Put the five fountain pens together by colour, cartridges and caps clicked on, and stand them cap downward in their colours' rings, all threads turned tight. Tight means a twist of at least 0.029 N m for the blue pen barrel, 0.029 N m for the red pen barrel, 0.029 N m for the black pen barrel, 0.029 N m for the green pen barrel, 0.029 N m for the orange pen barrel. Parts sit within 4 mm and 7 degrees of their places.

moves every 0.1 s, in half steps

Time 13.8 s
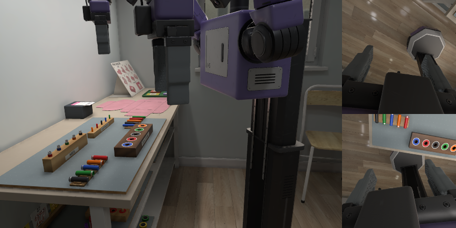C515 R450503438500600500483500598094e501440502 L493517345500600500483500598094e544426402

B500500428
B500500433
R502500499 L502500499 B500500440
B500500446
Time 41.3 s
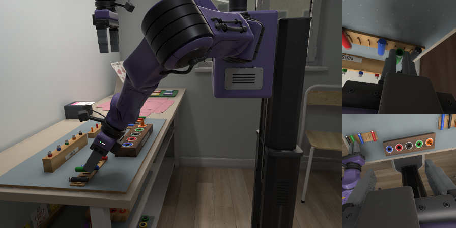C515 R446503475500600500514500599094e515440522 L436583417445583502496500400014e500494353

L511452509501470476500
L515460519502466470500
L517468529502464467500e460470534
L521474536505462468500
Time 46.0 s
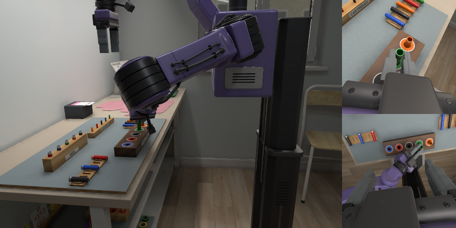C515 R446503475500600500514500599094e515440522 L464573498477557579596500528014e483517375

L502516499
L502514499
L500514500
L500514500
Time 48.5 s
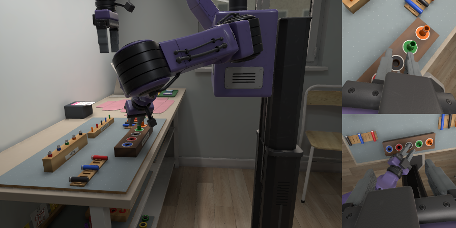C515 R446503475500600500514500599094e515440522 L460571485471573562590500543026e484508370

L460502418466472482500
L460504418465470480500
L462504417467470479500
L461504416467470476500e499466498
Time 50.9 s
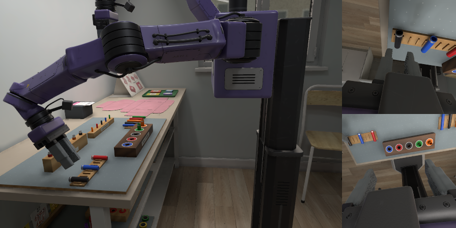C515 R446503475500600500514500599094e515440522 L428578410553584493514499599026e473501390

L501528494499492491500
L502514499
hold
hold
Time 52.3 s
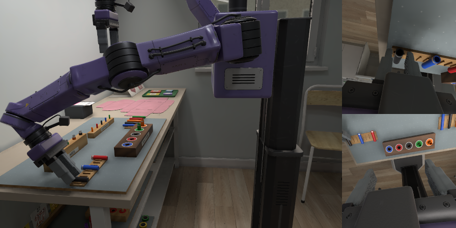C515 R445503475500600500514500599094e515440522 L428588409558582494510500599026e472510398

hold
hold
hold
hold
L500500500500500500474
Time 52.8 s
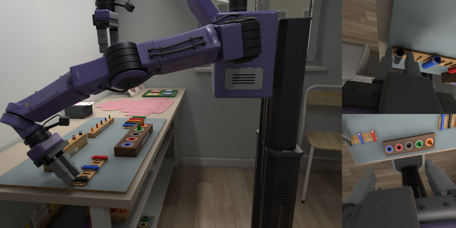C515 R446503475500600500514500599094e515440522 L427588409557582494510500599026e472510398

hold
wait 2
L500498500
L500480500499502503500
L498460501500504507500
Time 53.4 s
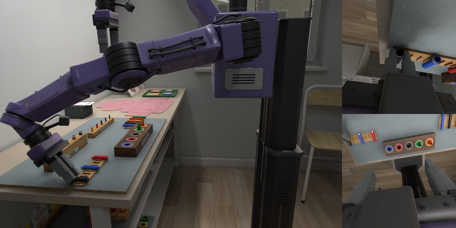C515 R446503475500600500514500599094e515440522 L427587409557582494510500599014e472509397

L500444507502508518500e513438429
L504442517504514528500
L511448531507520536500
L517456544508522541500
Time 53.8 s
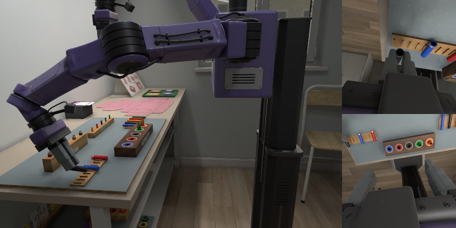C515 R446503475500600500514500599094e515440522 L428578411545589492517500599014e475498385

L525466556510524541500
L529472565513524542500
L532478570515524541500
L534482573515522541500e533486452
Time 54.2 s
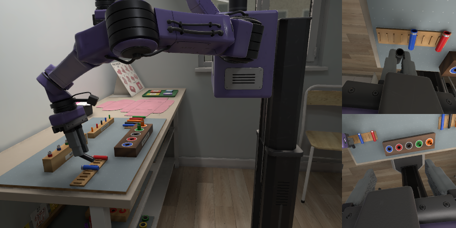C515 R446503475500600500514500599094e515440522 L432573421521598493530500595014e481491374

L536484577515522541500e528496460
L537486581516524539500
L537488586518524538500
L538490587520524537500
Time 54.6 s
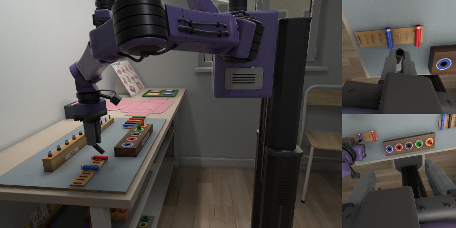C515 R446503475500600500514500599094e515440522 L438571434497600501543501590014e485490368

L540490586523522538500
L541490588523522538500e510512486
L541490588524524537500e506518491
L542492589524524537500e501520497
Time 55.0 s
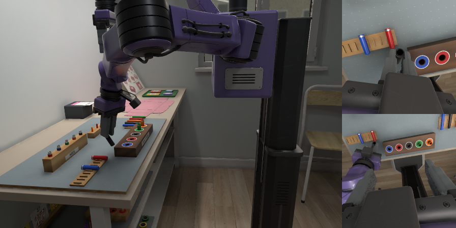C515 R446503475500600500514500599094e515440522 L444569448477596514554500584014e486491366

L542490589526524536500e499520498
L544490588528524535500e496526505
L544490588529524533500e494532506
Re498502501 L543492587530524531500e493538507
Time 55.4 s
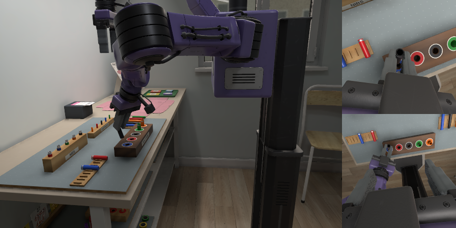C515 R446503475500600500514500599094e515440522 L451568463461586533565500576014e486495366

L542494585530524531500
L541494583531524530500
L541500581533522531500
L539506573533522528500
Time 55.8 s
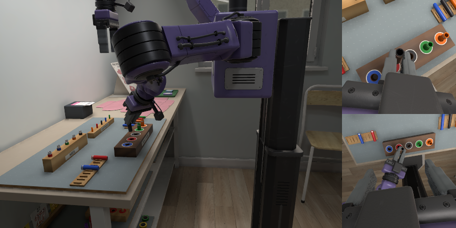C515 R446503475500600500514500599094e515440523 L459567477454571552575500566014e484502368

L527520552527518523500
L515532531520514516500
L505530511511508509500
hold
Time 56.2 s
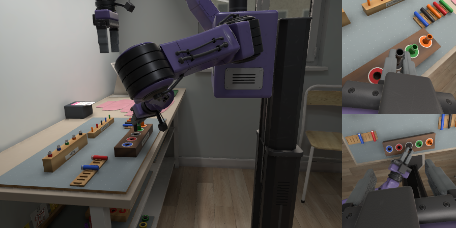C515 R446503475500600500514500599094e515440523 L462570484452558565580500559014e485511369

hold
hold
hold
hold
L497502499
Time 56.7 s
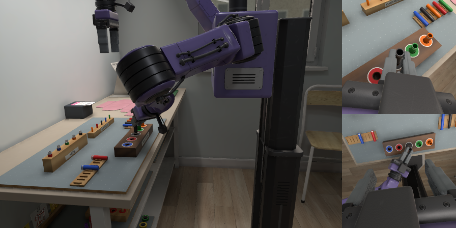C515 R446503475500600500514500599094e515440523 L462571484452558566581500559014e486512369

L497506499
L497510499
L500514500e506516498
L500514500e511524495
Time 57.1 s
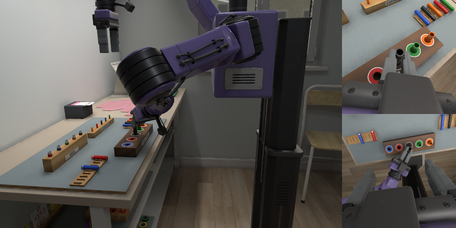C515 R446503475500600500514500599094e515440523 L462573484452558566581500559014e486513369

L500514500e516532495
L500514500e519536492
L500514500e520536494
L500514500e522536493
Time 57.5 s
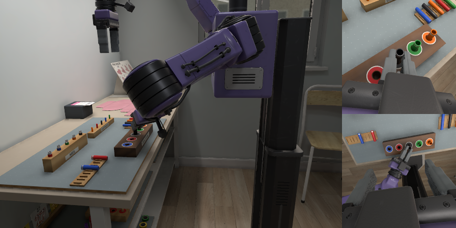C515 R446503475500600500514500599094e515440523 L462575484452558566581500559014e489518368

L500514500e520534494
L500514500e522534493
L500516500e523534495
L499516498e524534496
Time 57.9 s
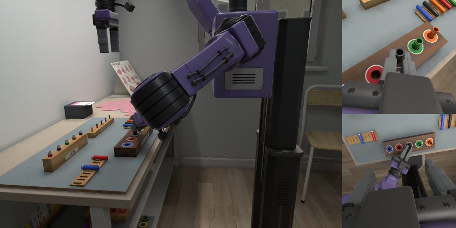C515 R446503475500600500514500599094e515440523 L462578484452558566581500559014e492524367

L499516498e524532496
L499514498e519528497
hold
hold
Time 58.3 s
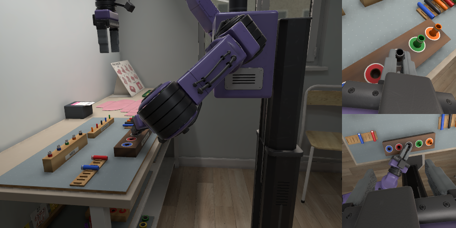C515 R446503475500600500514500599094e515440523 L462580484452558566581500559014e496529366

hold
L500500500500500500512
hold
hold
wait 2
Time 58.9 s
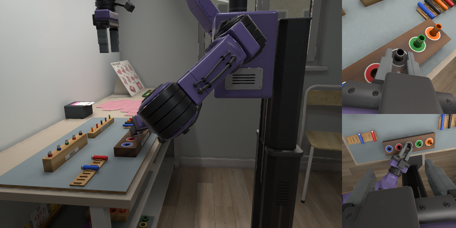C515 R446503475500600500514500599094e515440523 L462580484452558566581500559026e496529366

L507484493
L513466484
L509454477491494494500
L501456476481488486500
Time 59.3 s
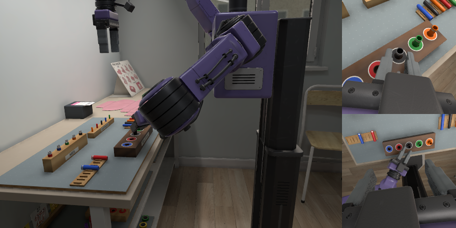C515 R446503475500600500514500599094e515440523 L463575481451560564580500560026e496526364

L488470474473482477500
L478484471468480473500
L470494465467478469500
L465496461467478469500
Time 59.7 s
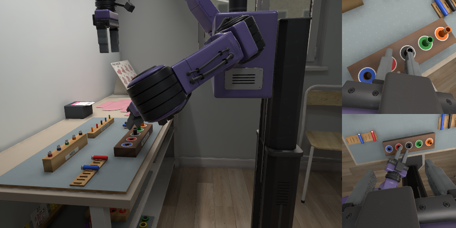C515 R446503475500600500514500599094e515440523 L459572476456576547572500569026e491521367

L464498457469478468500
L463502455469478468500e470472527
L463504455471478467500e473476528
L461504456471478464500e473476528
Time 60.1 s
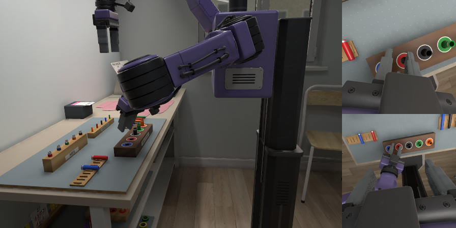C515 R446503475500600500514500599094e515440523 L453572469466590527563500578026e485515371

L461504456473478463500e473474528
L460504454474478464500e474476529
L463504455476478463500e475478531
L463504455476478463500e476480533
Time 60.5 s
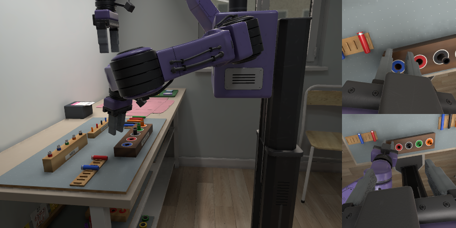C515 R446503475500600500514500599094e515440523 L447573461484598510553500585026e481512375

L464502457477478462500e475478535
L464502457479478461500e477482537
L465504458481478460500e478484539
L466504460481478460500e478490543
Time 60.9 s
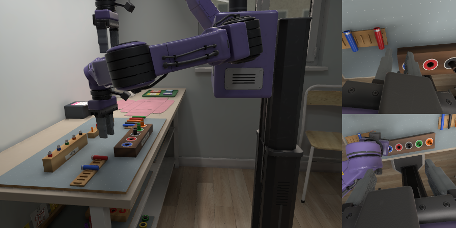C515 R446503475500600500514500599094e515440523 L441573454506600498541500591026e477508381

L467504462482478459500
L469506463485478459500
L472508465487478458500
L475510469487478458500
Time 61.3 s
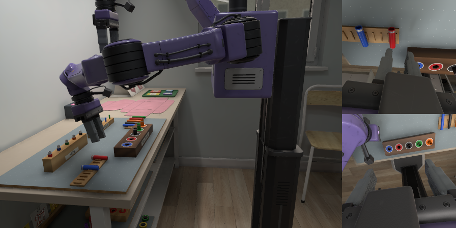C515 R446503475500600500514500599094e515440523 L435574448531595491529499596026e474507389

L480516473487478458500
L483522478490478459500
L491530487491482465500
L496536493495486474500
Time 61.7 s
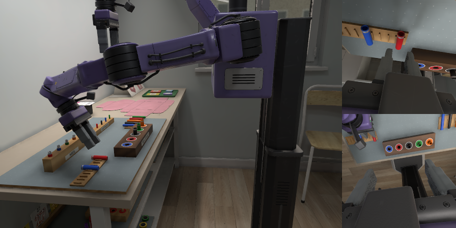C515 R446503475500600500514500599094e515440523 L433578444553584491518500598026e471509402

L501530497497492485500
hold
L502506499
hold
hold
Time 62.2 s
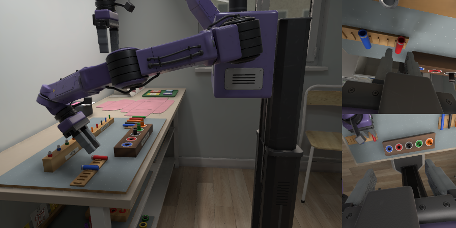C515 R446503475500600500514500599094e515440523 L433581444557582492515500599026e471512408

L498514501
L498526501
L500536500e505528518
L501536502
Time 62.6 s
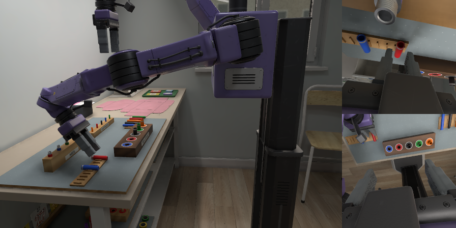C515 R446503475500600500514500599094e515440523 L433585444557582492515500599026e471514410

L503526501
hold
hold
hold
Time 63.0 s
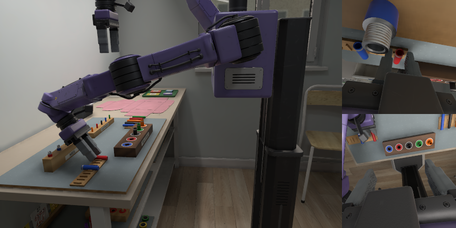C515 R446503475500600500514500599094e515440523 L433588444557582492515500599026e472516411

L500500500500500500474
hold
hold
hold
L500496500
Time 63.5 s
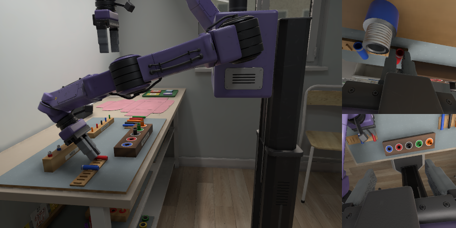C515 R446503475500600500514500599094e515440523 L433588444557582492515500599014e472516411

L500482500499502503500
L497464499500504507500
L496454501503510515500
L496454501505516526500
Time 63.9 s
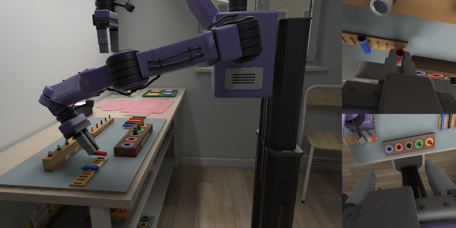C515 R446503475500600500514500599094e515440523 L432583444552585490518500598014e471513407

L499460503508522533500
L503464505510524537500e511476419
L508468509513524537500
L510470512513524537500
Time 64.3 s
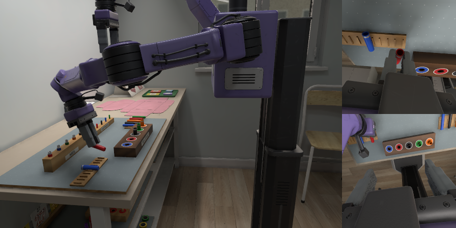C515 R446503475500600500514500599094e515440523 L433577445532594490531500595014e473508394

L514474517515524538500
L518476519515524538500
L522480522517524537500e525502443
L524482525518524534500e527508446
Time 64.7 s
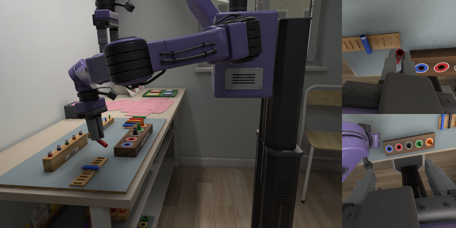C515 R446503475500600500514500599094e515440523 L436573448509599495544500590014e476506383

L528486527519524533500
L529486529520524534500
L531488530522524533500
L533488531522524533500
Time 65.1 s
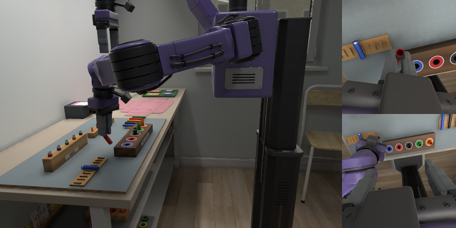C515 R446503475500600500514500599094e514440523 L440571453489599507556500583014e481508374

L535490532524524532500
L536490533525526531500e536518457
L536490533527526530500e539522457
L538490535529526529500e542522458
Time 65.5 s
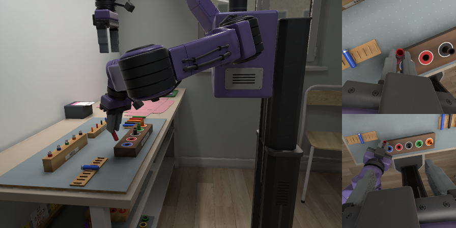C515 R446503475500600500514500599094e515440523 L446569459474594524568500573014e487510367

L539490534529524529500e543520460
L539490534530524528500
L538492532529524526500
L536494533531524525500
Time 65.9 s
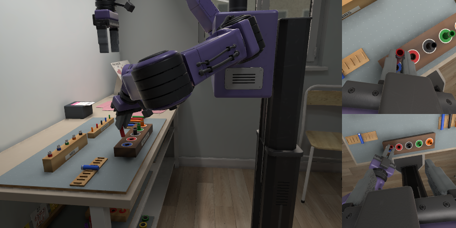C515 R446503475500600500514500599094e515440523 L453567464465583543578500563014e494513361

L535496532533524524500
L534498530534524523500
L530502528533524521500
L527510523532524520500
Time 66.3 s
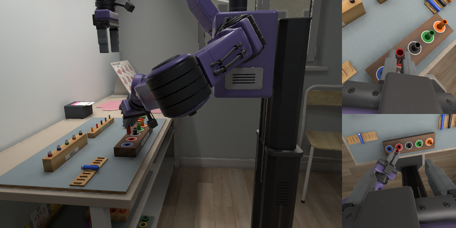C515 R446503475500600500514500599094e515440523 L458567469462568563586500552014e501515356

L517520515527520516500
L510528508521516510500
L502524503513508506500
hold
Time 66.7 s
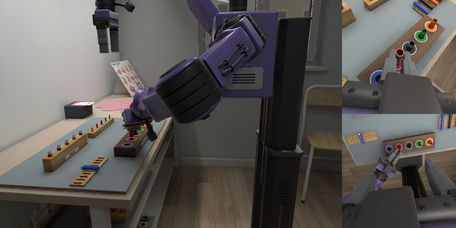C515 R446503475500600500514500599094e515440523 L460571471464558573590500544014e505517353

hold
hold
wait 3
L500504500
L500510500
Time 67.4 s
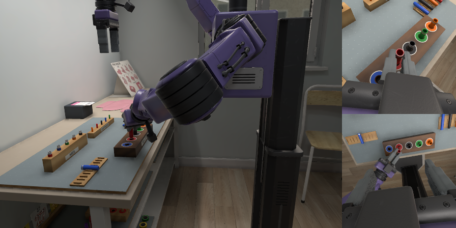C515 R446503475500600500514500599094e515440523 L460572471464557573590500544014e505518353

L500514500
L500516500
L500514500
L500514500
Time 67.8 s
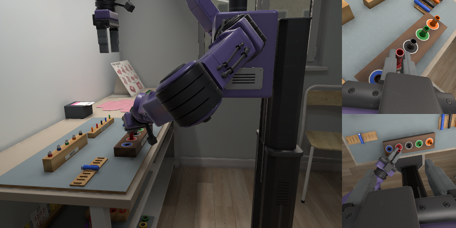C515 R446503475500600500514500599094e515440523 L460574471464557573590500544014e505519354

L502514499
L502516499
L502516499
L500514500
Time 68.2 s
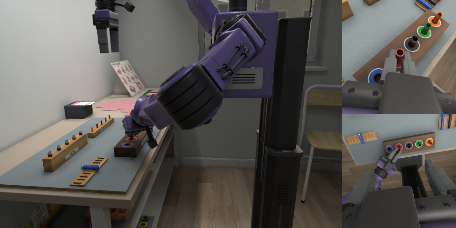C515 R446503475500600500514500599094e515440523 L460577471464557573590500545014e505520354

L500514500
L500514500
L500514500
L500512500
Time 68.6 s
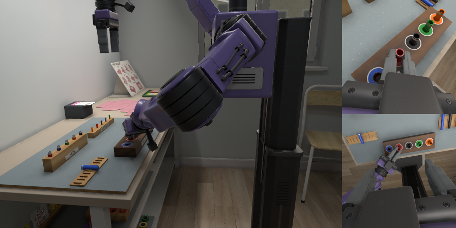C515 R446503475500600500514500599094e515440523 L460579471464557573590500545014e505521355

hold
hold
hold
hold
L500500500500500500512
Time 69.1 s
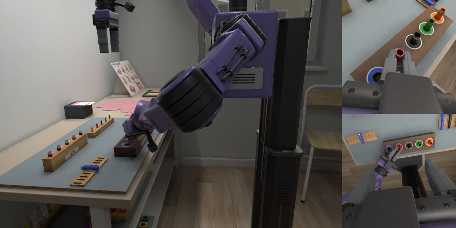C515 R446503475500600500514500599094e515440523 L460580471464557573590500544014e505521355

hold
hold
hold
L502490496
L507472486
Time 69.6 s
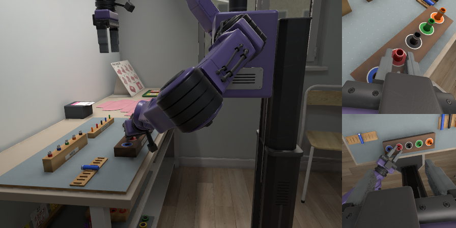C515 R446503475500600500514500599094e515440523 L460580471464557573590500544026e505521355

L507458478493496497500
L503456476485490491500
L493464476474482486500
L481478472469478482500
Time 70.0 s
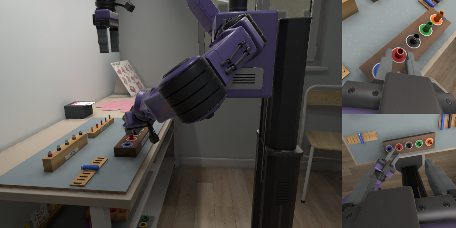C515 R446503475500600500514500599094e515440523 L460573467463564568587500549026e506516352

L472488465465476480500
L466496460466476477500e469490518
L464500457467476476500e467492522
L464502457468476473500e465492523
